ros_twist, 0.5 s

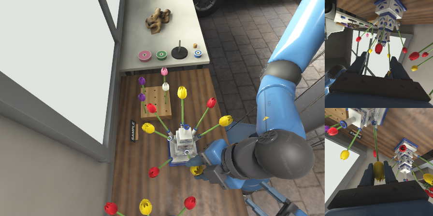R 587 77 1154, 47 -20 -86, -26 90 -35, 29. L 406 203 994, 35 -92 -15, 93 36 -4, 67. Base. Camera 665 121 1618, -11 -48 -87, -94 33 -7

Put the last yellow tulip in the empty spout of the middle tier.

right_twist: {linear: {x: -0.006, y: -0.009, z: -0.025}, angular: {x: 0.00, y: -0.02, z: 0.00}}
right_gripper: {position: 0.027}
left_twist: {linear: {x: 0.000, y: 0.000, z: 0.000}, angular: {x: 0.00, y: 0.00, z: 0.00}}
left_gripper: {position: 0.067}
cmd_vel: {linear: {x: 0.000, y: 0.000}, angular: {z: 0.000}}
